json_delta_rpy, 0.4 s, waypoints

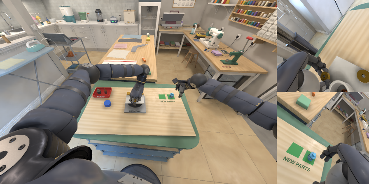R 667 -67 163, 0 0 -100, 97 26 0, 59, tips 14 9 124, 24 84 126, 6 83 125, -10 40 66, -21 39 59. L 501 210 132, 0 -1 -100, 99 -11 0, 15, tips 17 -32 124, 24 -62 124, 6 -61 124, -10 -42 56, -22 -42 51. Base. Head 22 46. Camera 126 30 647, 65 26 -72, 38 -93 0

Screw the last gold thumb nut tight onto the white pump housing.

{"right": {"position": {"x": -0.8, "y": 0.5, "z": -0.2}, "grip": 0.61, "thumb": {"thumb_x": 0.1, "thumb_y": 0.0, "thumb_z": 0.0}, "index": {"index_x": 0.0, "index_y": 0.2, "index_z": 0.0}, "middle": {"middle_x": 0.0, "middle_y": 0.6, "middle_z": 0.0}, "ring": {"ring_x": 0.0, "ring_y": 0.0, "ring_z": 0.1}, "little": {"little_x": 0.3, "little_y": 0.0, "little_z": 0.1}}, "left": {"position": {"x": -0.9, "y": 0.5, "z": 0.4}, "rotation": {"roll": 0.7, "pitch": 0.1, "yaw": -27.5}, "grip": 0.01, "thumb": {"thumb_x": -1.4, "thumb_y": -21.4, "thumb_z": -8.2}, "index": {"index_x": -2.1, "index_y": 10.5, "index_z": -3.7}, "middle": {"middle_x": -0.3, "middle_y": 8.9, "middle_z": -4.0}, "ring": {"ring_x": -0.4, "ring_y": 0.4, "ring_z": 0.4}, "little": {"little_x": 0.3, "little_y": -0.2, "little_z": -0.3}}}
